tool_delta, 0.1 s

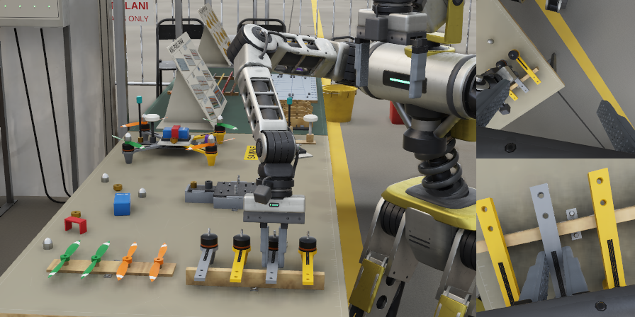R 65 583 1317, -2 98 -21, -100 0 8, 18. L 249 246 1274, 0 100 0, 58 0 -81, 110. Base. Camera 619, 0 28 96, 100 0 0

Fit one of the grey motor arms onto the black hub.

R499501487500500500482 B500500500
